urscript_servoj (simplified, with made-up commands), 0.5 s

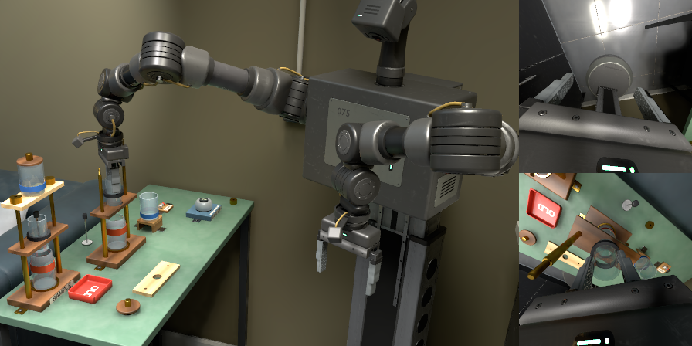R joints 113 17 113 94 58 19 -3, 413 -621 215, 0 0 -100, -34 -94 0, 43. L joints 109 18 -105 136 -71 7 -153, 365 130 234, 0 0 -100, 0 -100 0, 110. Torso joints 750. Base. Camera 1233 664 853, -69 -62 -37, -68 73 3
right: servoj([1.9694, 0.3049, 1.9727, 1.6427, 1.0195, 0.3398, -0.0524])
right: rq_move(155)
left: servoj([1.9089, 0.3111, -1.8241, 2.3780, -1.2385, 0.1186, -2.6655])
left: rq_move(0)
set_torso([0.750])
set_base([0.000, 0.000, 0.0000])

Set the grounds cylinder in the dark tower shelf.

right: servoj([1.9491, 0.3121, 1.9931, 1.6419, 1.0043, 0.3186, -0.0557])
right: rq_move(178)
left: servoj([1.9100, 0.3110, -1.8233, 2.3787, -1.2385, 0.1198, -2.6644])
set_base([0.000, 0.000, 0.0001])
